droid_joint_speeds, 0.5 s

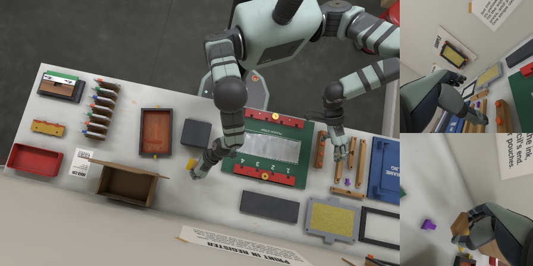R joints 136 11 0 119 40 10 18, 442 -395 76, -23 -29 -93, 80 -60 -1, 43, tips 12 12 104, 16 68 105, 3 68 105, -10 55 101. L joints 123 20 51 130 71 56 22, 519 124 152, 49 0 -87, -87 0 -49, 81, tips 12 10 103, 17 -88 104, 3 -90 106, -10 -90 102. Torso joints 707. Base. Camera 461 -399 1097, -15 5 -99, 28 96 1

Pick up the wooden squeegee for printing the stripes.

[0.52, 0.60, -0.33, 0.28, -0.95, 0.38, -1.84, 0.65, 0.000, 0.000, 0.000, 0.000, 0.000, 0.000, 0.000, 0.000, 0.000, 0.000, 0.001, 0.000, 0.00, 0.00, 0.00, 0.00, -0.01, 0.00, -0.01, 0.00, 0.000, 0.000, 0.000, 0.000, 0.000, 0.000, 0.000, 0.000, 0.000, 0.000, 0.000, 0.000, 0.000, 0.000, 0.000, 0.000]
